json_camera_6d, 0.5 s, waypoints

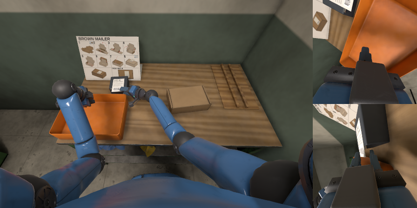R -213 -87 862, -83 -19 52, 37 50 78, 30. L -357 -13 725, -2 19 98, 28 94 -18, 0. Base. Head -3 56. Camera 1565, 0 -56 -83
{"right": {"position": [-0.213, -0.087, 0.862], "rotation": [0.408, -0.846, 0.342, 0.371, 0.497, 0.785], "gripper": 0.030}, "left": {"position": [-0.357, -0.013, 0.725], "rotation": [0.960, -0.272, 0.074, 0.281, 0.943, -0.178], "gripper": 0.000}, "base": [0.000, 0.000, 0.000], "head": [-0.052, 0.979]}

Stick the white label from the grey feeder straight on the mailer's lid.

{"right": {"position": [-0.226, -0.087, 0.862], "rotation": [0.410, -0.846, 0.342, 0.372, 0.497, 0.784], "gripper": 0.000}, "left": {"position": [-0.357, -0.013, 0.725], "rotation": [0.960, -0.272, 0.073, 0.281, 0.943, -0.178], "gripper": 0.000}, "base": [0.000, 0.000, 0.000], "head": [-0.055, 0.979]}
